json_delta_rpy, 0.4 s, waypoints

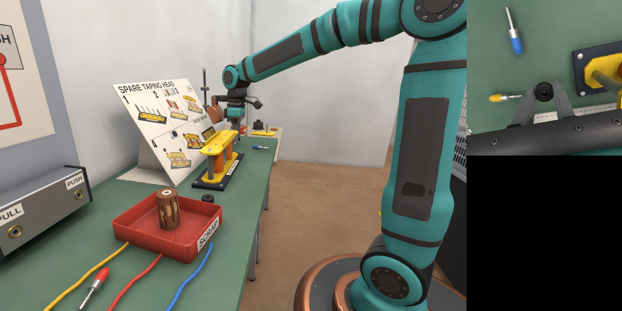R 549 -314 50, 0 0 -100, 1 100 0, 28. Camera 377 552 303, 19 -92 -35, -98 -21 0

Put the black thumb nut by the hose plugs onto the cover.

{"arm": {"position": {"x": 0.7, "y": 13.2, "z": 68.5}, "rotation": {"roll": 0.0, "pitch": 0.0, "yaw": 46.5}, "grip": 0.00}}
